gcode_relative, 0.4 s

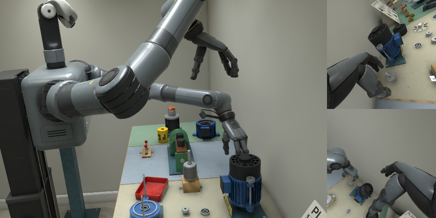R 542 -181 478, 0 0 -100, 100 0 0, 96, tips 17 -13 122, 29 106 123, 6 107 125, -18 107 121. L 659 -46 122, -1 -1 -100, -31 95 0, 64, tips 16 -7 124, 27 -87 125, 6 -87 125, -13 -40 66. Camera 260 -1090 668, 13 95 -30, 99 -15 -7

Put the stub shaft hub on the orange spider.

T1 G91 G1 X0.1 Y-0.2 Z-0.1
T2 G91 G1 X4.7 Y-25.2 Z-16.6 A0.5 B-0.3 C-2.6 S63.9
